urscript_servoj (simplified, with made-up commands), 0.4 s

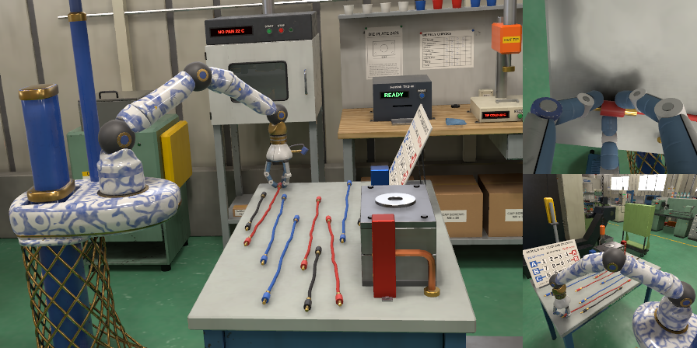R joints -40 57 -11 70 11 54 143, 547 315 857, 0 -2 -100, -44 -90 2, 18, tips 0 -17 145, 14 7 145, -16 9 146. Torso joints 560. Base. Camera 610 -2053 1525, -5 97 -26, 100 4 -6
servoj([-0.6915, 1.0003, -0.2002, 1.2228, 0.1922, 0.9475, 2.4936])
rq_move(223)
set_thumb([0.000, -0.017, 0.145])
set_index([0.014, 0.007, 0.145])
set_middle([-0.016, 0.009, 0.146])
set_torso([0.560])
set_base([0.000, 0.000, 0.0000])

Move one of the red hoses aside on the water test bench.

servoj([-0.6938, 1.0096, -0.1996, 1.2132, 0.1945, 0.9441, 2.4977])
rq_move(250)
set_thumb([0.000, -0.015, 0.144])
set_index([0.012, 0.009, 0.145])
set_middle([-0.010, 0.004, 0.142])
